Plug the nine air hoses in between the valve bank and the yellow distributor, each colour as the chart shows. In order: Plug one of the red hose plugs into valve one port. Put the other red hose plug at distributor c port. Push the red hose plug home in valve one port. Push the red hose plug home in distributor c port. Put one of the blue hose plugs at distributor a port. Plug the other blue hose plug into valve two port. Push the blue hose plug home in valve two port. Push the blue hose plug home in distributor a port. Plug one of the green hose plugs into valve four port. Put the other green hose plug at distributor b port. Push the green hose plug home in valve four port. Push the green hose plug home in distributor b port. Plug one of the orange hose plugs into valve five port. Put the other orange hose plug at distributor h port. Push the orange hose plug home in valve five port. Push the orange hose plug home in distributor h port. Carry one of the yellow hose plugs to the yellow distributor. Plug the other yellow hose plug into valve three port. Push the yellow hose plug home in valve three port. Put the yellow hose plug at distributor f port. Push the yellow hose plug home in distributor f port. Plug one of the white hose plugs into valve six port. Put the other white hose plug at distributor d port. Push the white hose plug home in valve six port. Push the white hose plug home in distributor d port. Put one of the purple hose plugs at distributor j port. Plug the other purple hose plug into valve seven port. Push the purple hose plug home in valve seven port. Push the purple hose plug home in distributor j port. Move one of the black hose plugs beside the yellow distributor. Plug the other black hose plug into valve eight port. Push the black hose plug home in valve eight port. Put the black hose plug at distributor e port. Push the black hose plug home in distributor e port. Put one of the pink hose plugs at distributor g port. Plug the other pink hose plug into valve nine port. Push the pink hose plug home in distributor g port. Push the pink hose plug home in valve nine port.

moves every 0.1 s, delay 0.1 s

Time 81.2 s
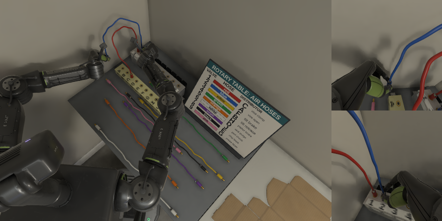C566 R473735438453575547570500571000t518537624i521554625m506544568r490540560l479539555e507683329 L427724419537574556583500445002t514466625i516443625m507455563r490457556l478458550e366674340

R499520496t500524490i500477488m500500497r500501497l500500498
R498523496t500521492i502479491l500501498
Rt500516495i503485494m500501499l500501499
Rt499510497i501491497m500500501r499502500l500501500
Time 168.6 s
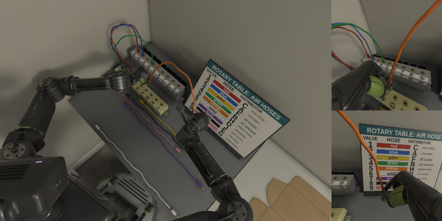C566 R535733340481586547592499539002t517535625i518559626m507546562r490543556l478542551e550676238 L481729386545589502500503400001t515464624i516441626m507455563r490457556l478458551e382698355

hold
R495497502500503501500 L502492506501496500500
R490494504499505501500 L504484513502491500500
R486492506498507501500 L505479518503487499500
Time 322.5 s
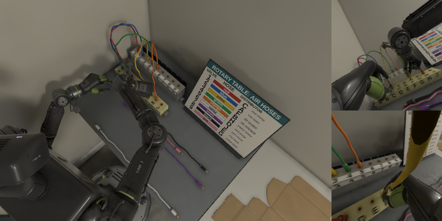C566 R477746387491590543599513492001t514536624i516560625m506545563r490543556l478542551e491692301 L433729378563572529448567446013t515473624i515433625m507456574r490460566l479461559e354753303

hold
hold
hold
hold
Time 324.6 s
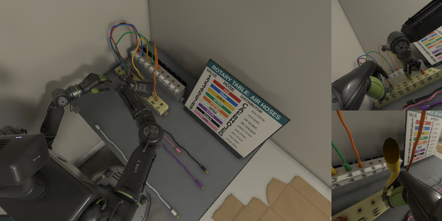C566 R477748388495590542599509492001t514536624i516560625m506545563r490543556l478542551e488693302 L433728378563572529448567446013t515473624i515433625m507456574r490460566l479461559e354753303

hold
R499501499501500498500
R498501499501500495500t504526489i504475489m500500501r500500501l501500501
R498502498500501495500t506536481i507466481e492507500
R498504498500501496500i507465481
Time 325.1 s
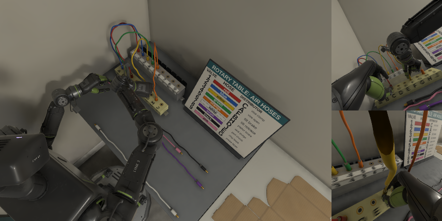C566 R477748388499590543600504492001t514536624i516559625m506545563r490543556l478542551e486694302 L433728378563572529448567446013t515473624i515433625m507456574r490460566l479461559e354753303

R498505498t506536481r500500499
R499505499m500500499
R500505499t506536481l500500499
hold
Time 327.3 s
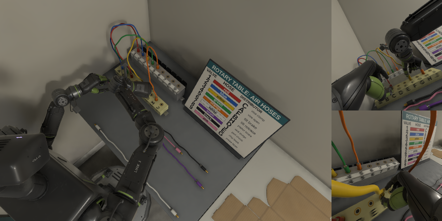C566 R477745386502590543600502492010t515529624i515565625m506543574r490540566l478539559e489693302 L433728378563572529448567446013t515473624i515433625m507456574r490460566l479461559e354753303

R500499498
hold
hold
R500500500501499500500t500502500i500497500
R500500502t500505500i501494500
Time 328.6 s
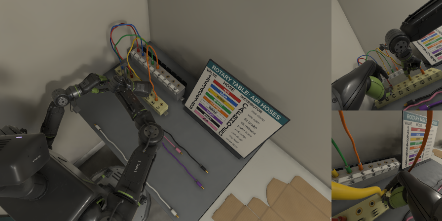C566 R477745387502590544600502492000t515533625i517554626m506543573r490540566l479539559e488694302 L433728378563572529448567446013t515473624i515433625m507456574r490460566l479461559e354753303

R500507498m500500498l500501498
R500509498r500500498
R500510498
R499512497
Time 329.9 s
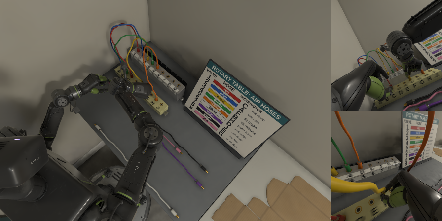C566 R476747387502589545600502493000t519535625i516556626m506543571r490540563l479540557e488695301 L433728378563572529448567446013t515473624i515433625m507456574r490460566l479461559e354753303

R504508499
R504510498
R503512497
R502514497
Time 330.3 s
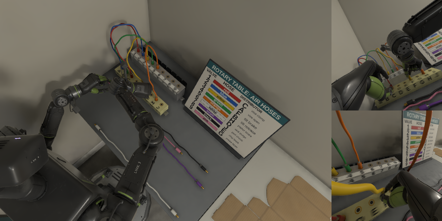C566 R477747387501589545600502493000t519534625i516556626m506543571r490540563l479540557e489695301 L433728378563572529448567446013t515473624i515433625m507456574r490460566l479461559e354753303

hold
hold
hold
hold
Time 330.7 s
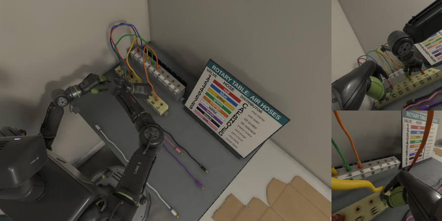C566 R476747386501589545600502493000t521534625i516556626m506543571r490540563l479540557e489695301 L433728378563572529448567446013t515473624i515433625m507456574r490460566l479461559e354753303

R505509499
R507506499
hold
R505509498
R504512498
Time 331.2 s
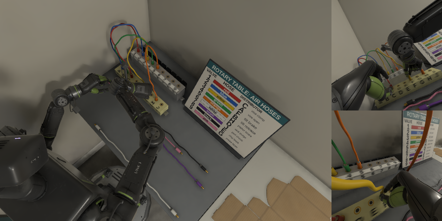C566 R477747386501589545600502493000t521534625i516555626m506543571r490540563l479540557e490695301 L433728378563572529448567446013t515473624i515433625m507456574r490460566l479461559e354753303

R503514497
hold
hold
hold
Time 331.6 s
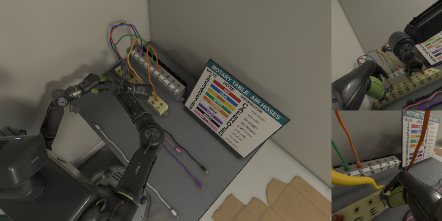C566 R477748386501589545600502493000t522534625i516555626m506543571r490540563l479540557e489696301 L433728378563572529448567446013t515473624i515433625m507456574r490460566l479461559e354753303

hold
hold
hold
hold
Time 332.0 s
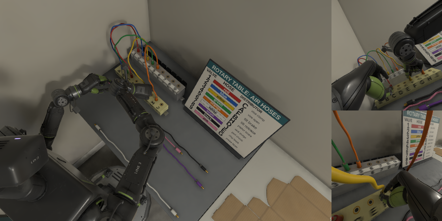C566 R477748386501589545600502493000t522534625i516555626m506543571r490540563l479540557e489696301 L433728378563572529448567446013t515473624i515433625m507456574r490460566l479461559e354753303

hold
hold
R502506499t494508498i501493498 L502500501500499503500
R501503499t493502499i500500499m500500501r500500501l500499501 L503500501500498505500
R501499499t493495499i499508499m500500503r500500502l500500502 L504500502501497507500
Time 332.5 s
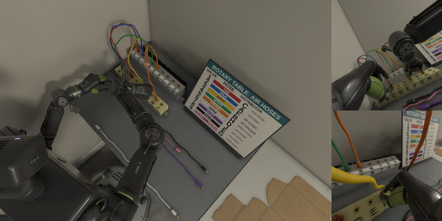C566 R477748386501589545600502493000t521534625i516556626m506543571r490540563l479540557e489696301 L433729378560574530447565446013t515473624i515433625m507456574r490460566l479461559e355753304

R501495497t494493500i499510499 L504500502501497508500
R498488489504500499500t495493500i499510500r500500502l500500502 L504500501501497508500
R494480479510500498500t499496500i500506500r500500502e522495492 L503500500500496508500
R491474469514501497500t500499500i500502500 L503499500501496509500
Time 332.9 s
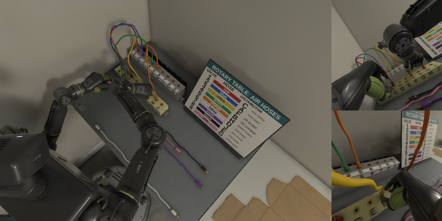C566 R476745384502588548600502493012t515528624i515566625m506543574r490540565l478540559e495695299 L434730380550580533442559443013t515473624i515433625m507456574r490460566l479461559e360754308

R492471464515500497500 L503500501501497509500
R503474462507497497500 L503500501501497508500
R516479463497495496500e532487481 L504500502501496508500
R524486468489493496500e529482482 L505501502500496509500
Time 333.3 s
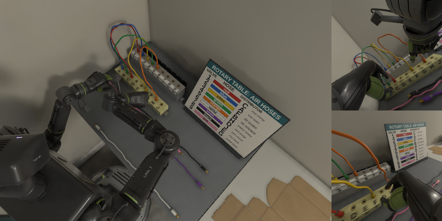C566 R476733369504580560600498496013t515527624i515567625m506543574r490540566l478539559e508692292 L435730381537586536438552441013t515473624i515433625m507456574r490460566l479461559e364753312

R527492474485492496500 L504501502500497509500
R527494476484492496500 L503501502501497508500
R526494477483493496500 L503501501501497508500
R527494477483493496500 L504500501500497509500
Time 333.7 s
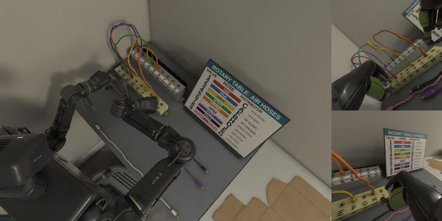C566 R488730357504591542599492508013t515527624i515567625m506543574r490540566l478539559e519685284 L436731383524589538435544438013t515473624i515433625m507456574r490460566l479461559e369752317

R526494477484493496500e517483482 L503500502500496509500e506494516
R521495481487494497500 L503501501501497507500
R514496487491496498500 L501500500501498504500
R507498493 L500499500500499502500
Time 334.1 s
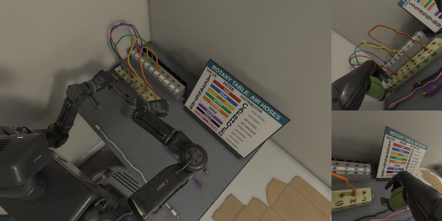C566 R498729348505597522597490520013t515527624i515567625m506543574r490540566l478539559e525680277 L437732384512591539434536435013t515473624i515433625m507456574r490460566l479461559e371750321

R502499497499499500500
hold
hold
hold
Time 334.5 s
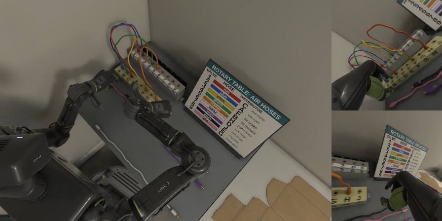C566 R500729347505598520597490522013t515527624i515567625m506543574r490540566l478539559e525680276 L437732384510592539434535434013t515473624i515433625m507456574r490460566l479461559e372750322

hold
hold
L499500499
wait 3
B498498501
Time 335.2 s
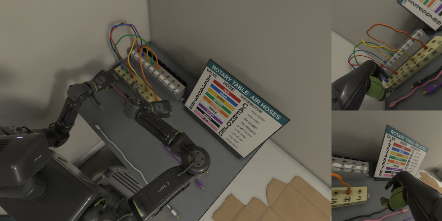C566 R499729347505598520597490522013t515527624i515567625m506543574r490540566l478539559e525680276 L437732384510592539434535434013t515473624i515433625m507456574r490460566l479461559e372750321

B491494504
R500498498 B481487509
B471479513
B463473517
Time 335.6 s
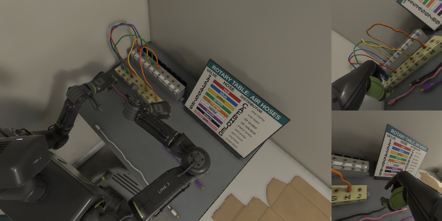C566 R498729343505598519597490524013t515527624i515567625m506543574r490540566l478539559e525679270 L434733379510592538435535433013t515473624i515433625m507456574r490460566l479461559e370750311

B457469520
B452465522
B450463523
B450463524
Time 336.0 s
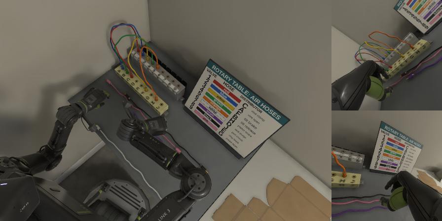C566 R493728322504598520595490529013t515527624i515567625m506543574r490540566l478539559e524680252 L427732354507592539439535429013t515473624i515433625m507456574r490460566l479461559e367750283

B451465523
B454467521
B459470519
B466475516
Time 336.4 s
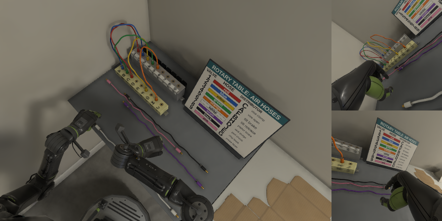C566 R489728301502598521593490536013t515527624i515567625m506543574r490540566l478539559e525680234 L421732328504592540444535425013t515473624i515433625m507456574r490460566l479461559e366750254

B475482512
B484489507
hold
hold
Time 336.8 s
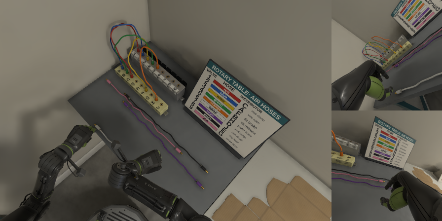C566 R488728291502598521592490539013t515527624i515567625m506543574r490540566l478539559e525680227 L419732316503591540447536423013t515473624i515433625m507456574r490460566l479461559e366750244

hold
hold
hold
hold
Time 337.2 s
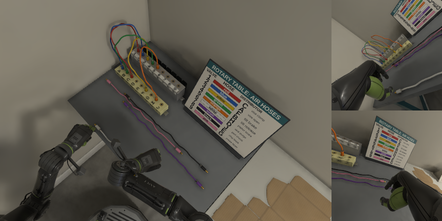C566 R487729293502598520592490539013t515527624i515567625m506543574r490540566l478539559e525680228 L419733318503592540447535423013t515473624i515433625m507456574r490460566l479461559e366750244

hold
hold
hold
hold
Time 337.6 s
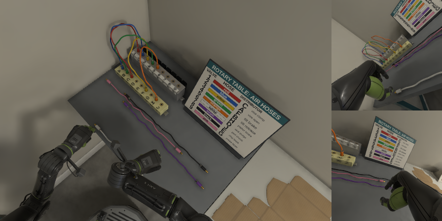C566 R487729292502598521592490539013t515527624i515567625m506543574r490540566l478539559e525680228 L419732317503592540447535423013t515473624i515433625m507456574r490460566l479461559e366750244

R504501492497497499500 L500499501501500503500
R508503484494493497500 L500500503503499506500
R513505479492490496500 L500501505504499508500
R515507475489488496500 L500501507505499510500
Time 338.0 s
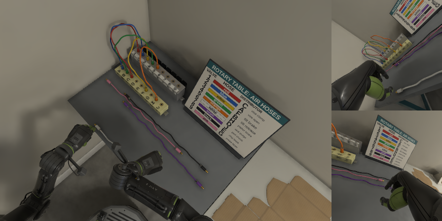C566 R490730288503599515588490546013t515527624i515567625m506543574r490540566l478539559e529679224 L419733319497591542445534424013t515473624i515433625m507456574r490460566l479461559e366750246

R515507473488487496500 L500501508505499511500
R515507474489487495500 L500501508505499511500
R515507474489487495500e515493481 L500502508505498510500
R515507473488487495500 L500502508505498510500
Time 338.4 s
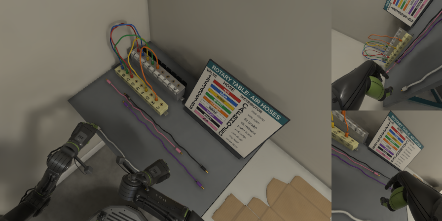C566 R497734276509600499577494564013t515527624i515567625m506543574r490540566l478539559e536677215 L418734323482586548441530425013t515473624i515433625m507456574r490460566l479461559e366748249

R514508472487489494500 L499502508504499511500
R513510472487491492500 L499502508504499511500
R510511472487495490500 L500505508504500511500
R508512473487499489500e495494508 L500509509503501511500e499499503
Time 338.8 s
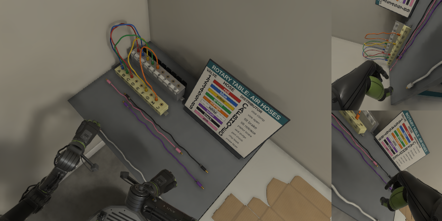C566 R504738263521596482565500576013t515527624i515567625m506543574r490540566l478539559e539676210 L418735327467578553438524425013t515473624i515433625m507456574r490460566l479461559e366746252

R506512474487501488500e490486516 L499513510500501511500e499496507
R505511475487503487500e485484521 L499517509498502511500
R504512475488504486500e481486525 L499518509497503511500
R504513475488503486500e480489525 L500520508497503510500
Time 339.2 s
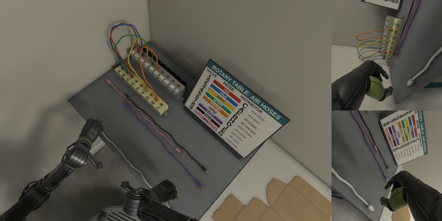C566 R508743251538585463567502574013t515527624i515567625m506543574r490540566l478539559e533670218 L417742331455572553432512427013t515473624i515433625m507456574r490460566l479461559e366745255

R505515475488503487500e476493526 L500523507497502509500
R505518477489503488500e476499525 L501526505498502507500
R503521486493502492500e482508519 L500522503499502504500
R501522495 L500517500
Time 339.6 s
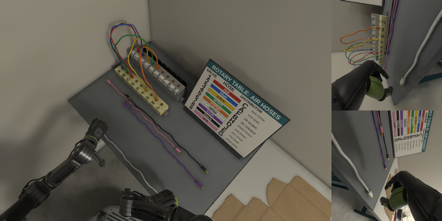C566 R511750241551569449571500571013t515527624i515567625m506543574r490540566l478539559e524670228 L417752335448568552429500429013t515473624i515433625m507456574r490460566l479461559e365745255

R500514498 L500509499
L500502498500500499500
R499500499
hold
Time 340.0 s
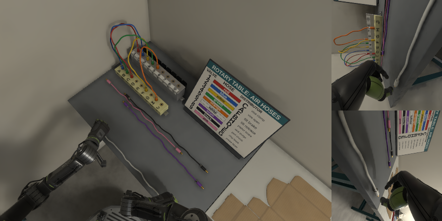C566 R511756240552568448571500571013t515527624i515567625m506543574r490540566l478539559e524673229 L417756335448568552429500430013t515473624i515433625m507456574r490460566l479461559e365745254

hold
R500499500
R500503500t500504499i500497499 L499503499t501498500i500501500
R499511499501501500500t501508498i501493498m500500498r500500498l501500499 L498510499t501493499i501507499m500500498r500500499l500500499
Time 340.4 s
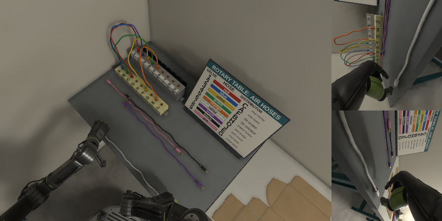C566 R511756240552568448571500571012t515528624i515566625m506543574r490540566l478539559e523673229 L417756335449568552429500430013t515472624i515433625m507456574r490460566l479461559e365745254

R498515499t500503500i500498500m500501500r500500499l501500500 L497514499t500498500i500502500m499500500r499500500l501500500
R499513499500501500500t500506499i500495499m500500499r500500498l501500499 L498512499t501493498i501507498m500500498r500500498l500499499
R500509499t500510497i501490497m500500497r500500497l500500497 L499509499t499503501i499498501m500500501r500500501l500500501
R500506499t499496501i499502501m500500501r500500501l500500501 L500507499
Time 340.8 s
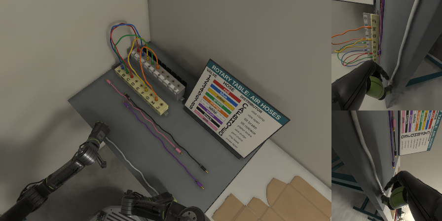C566 R511762240551568447572500569001t515535623i516560624m507543572r490540564l479540558e522678230 L416762335448568552429500430004t516467623i516439624m506457573r490460565l478461559e363746252

R500504499t500493502i499505502 L500503499t499504501r500500501
Rt501492502i499506502r500500502l500500502 L500500499
Ri499506502r500500501 Lt501501500
Ri499506501
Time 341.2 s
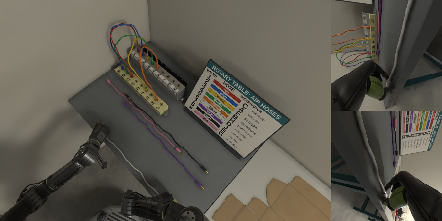C566 R510763240551568448572500570009t514529625i515562625m507544574r490540566l479539559e522679230 L416763335449568552429500430009t514470624i515435626m506457574r490460566l478461560e363747251

Ri499507501
R501502499t502503500i500502501 Lt501499501i500503500
R501501499t501506500i500498501 L500500501t501496501i501506500
Ri500497501 L499500502t501495500
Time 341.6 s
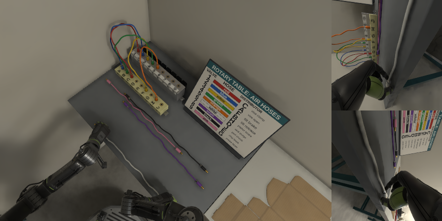C566 R510763240551568448572499570008t514529625i515562626m507544574r490540566l479539559e522679230 L416763335449568552429500430008t514470625i515437626m506457574r490460566l478461560e363746252

Rt501506500i501495500 L499501502t501493500i501507500
R501501498t501506500i501493500 Lt501493500i501507500
Rt501501500i501494500 Lt501496499i501504499
Rt501512496i502488496m500500499r500500499 Lt502481493i503518492m500500498r500500498l501499498
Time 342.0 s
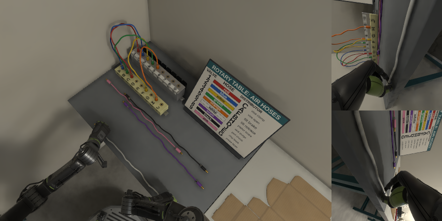C566 R511763241551568448572499570003t515533625i515559627m507544574r490540566l479539559e522679230 L416763335449568552429500430003t514467626i516441627m506457574r490460566l478461560e364746252

R499500498t503526489i505475488m500500497r500500497l500500498 L499500499t504468484i506531483m500500497r500500497
R498498499t505538480i508463477l501500497 L500497497t506462480i508537478m500500497r500500497l501500497
R497494500m500500497r500500497 L501494496m500500497r500500497l501500497
R497490501t505537481i508463478m500500497r500500497l501501498 L502490496t505467484i507534481m500500497r500500497
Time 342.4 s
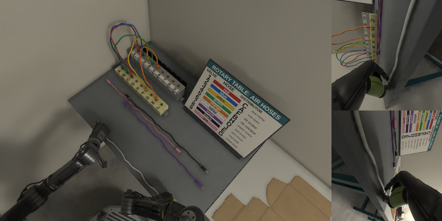C566 R510762241551568448572500570000t514536624i516558626m507544571r490540563l479539557e522678230 L416762335448568552429500430000t514464624i516442626m506456571r490460563l479461557e364746252

R498491501t504529487i506470485m500500497r500500497l501500498 L502491497t504475489i505527487m500500497r500500497l500500498
Rt503522492i504477490m500500497r500500497l500500498 Lt502483494i503519492m500500497r500500497l500500498
Rt504518493i503481492m500500497r500500497l500500498 L500498499t503482494m500500497l500500498
Rm500500497l500500498 Lm500500497r500499497l500499498
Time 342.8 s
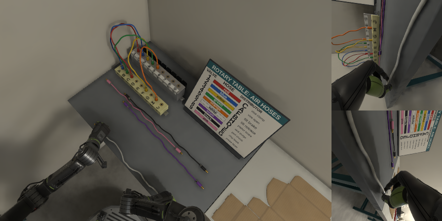C566 R510760241551568448572500570001t513535624i516558626m507544567r490540560l479540554e522677230 L417760334449568552429500430001t514465624i516442626m507456567r490460559l479460554e364746252

Rt504519493m500500497r500501497l500501498 Lm500500497l500499498
hold
Rm500500497l500501498 Lm500499498r500499499l500499499
R499499499
Rm500501498r499501499l500501499
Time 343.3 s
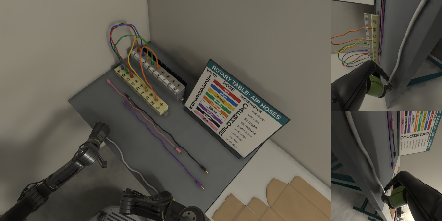C566 R510760241551568448572500570001t514535624i516558626m507544564r490541557l478541552e522677230 L417760334449568552429500430002t514465625i516442626m507455564r490459557l478459552e364746252

Lm500500499r499499499l500499499
hold
Rr500502500
R500495500 L500495500
R501484503500499500500e500487499 L500484501
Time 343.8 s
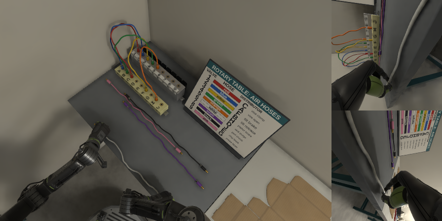C566 R509759241551568448572500570002t514535624i516558626m507545562r490543556l478542551e522676230 L417760335449568552429500430002t514465625i516442626m507455563r490458556l478458551e364746252

R503473509501498501500e503476496 L499472504500499499500
R506466518502497502500e505472492 L498465510499497498500
R509464527503496502500e506470490 L499463516497496497500
R512469533504496504500e507475488 L498468519496495496500
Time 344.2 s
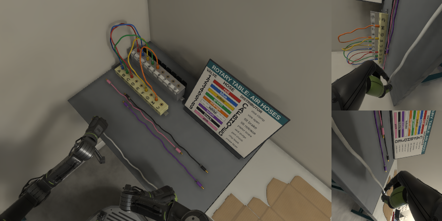C566 R512746250551571452569500573002t514535624i516558626m507545562r490543556l478542551e524665227 L417746339449571549431500427002t514466625i516442625m507455563r490458556l478458551e368742260

R513472538505495505500e508478487 L497471522496494494500
R514476540506494507500e507483487 L497475523495494492500
R514478540508494508500t504522492i504479491e509487486 L497477522494494491500
R513481538509494510500t505526490i505475489e511492485 L497480521493494489500
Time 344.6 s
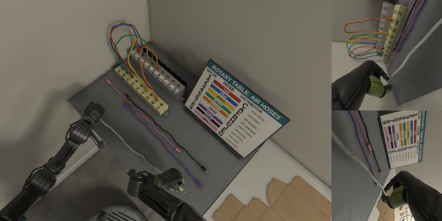C566 R518736268547580462562500578002t514535624i516558626m507545562r490543556l478542551e528657221 L416736349453580538438502421002t514466625i516442625m507455563r490458556l478458551e375735269

R512483535510495512500t506530487i506472486e512496484 L497482520492495487500
R510487528511496513500t506533484i507468483e513500483 L497486516492496486500
R507489522511496514500t506536482i507465480 L498488512492496486500
R506491518511497514500t506538480i508463478 L498490509492497485500
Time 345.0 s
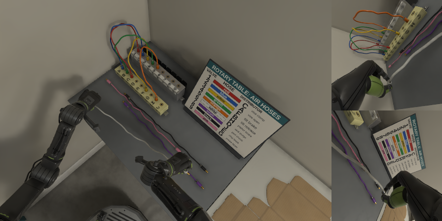C566 R521730282532592478557500582001t515535624i516558626m507545562r490543556l478542551e534656214 L415730356469592524445503417002t514466625i516442625m507455563r490458556l478458551e380728275

R505494515510498514500 L498493507492498485500
R504495514510498514500 L499495507492497485500
R503496514510498514500t506533484i507467482r500500499 L500495507492497485500
R502497513510498514500t505526489i505474487m500500499l500500499 L500496505492497485500
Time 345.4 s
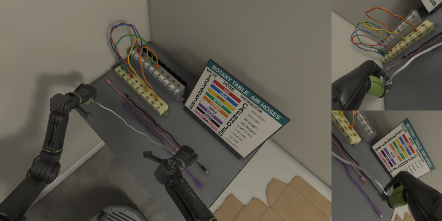C566 R523729290512599492554500584001t514536624i516558626m507545562r490543556l478542551e539659207 L416729359491599511449505414002t514466625i516442625m507455563r490458556l478458551e381724278

R501497513510498515500t504518494i503481493 L500497505492497485500
R501497514510498515500e507510490 L501498504491498485500
R500499514510498514500t504522492i504478491m500500501e505509493 L503498503492498485500e498492506
R498499514509499514500t503520493i504480492 L504499503492497486500e494494505
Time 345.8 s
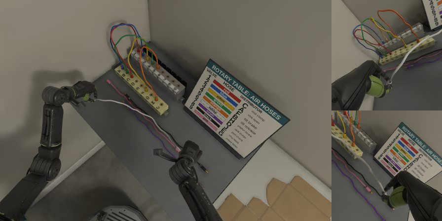C566 R522728297489599507552500586001t516535625i516558626m507545562r490543555l478542550e542664202 L418728361514599498454505412002t514466625i516442625m507455563r490458556l478458551e382721280

R496499515509499515500t503524490i505476489 L504500502492497485500e497495504
R495499516509498515500t502519493i502479491 L506499501492497485500
R493499515509499513500t503521492i502478490 L508500496493495486500
R489499513506502509500t504519493i504480492 L509500485496490490500e501517488
